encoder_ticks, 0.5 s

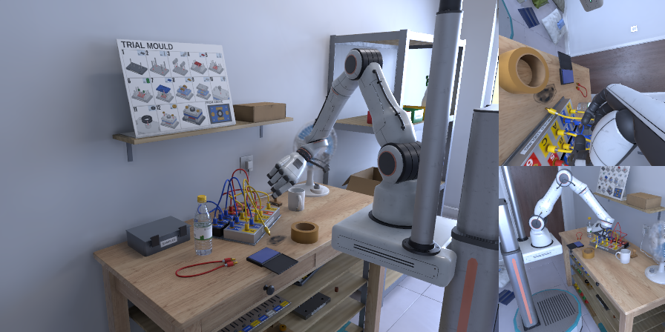R joints 27 32 112 -99 -81 7, 577 -33 148, 58 31 -75, -46 89 1, 12, tips 25 43 153, 25 90 155, 8 62 103, -14 57 92, -31 56 83. Torso joints 554. Base. Camera -319 1084 641, 66 -71 -25, -74 -68 0
2353,2409,3320,916,1128,2123,12,25,43,153,25,90,155,8,62,103,-14,57,92,-31,56,83,554,0,0,2048

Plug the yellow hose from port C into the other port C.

2257,2399,3426,906,1354,2106,17,25,40,154,25,94,156,8,62,106,-14,57,93,-30,56,84,554,0,0,2048
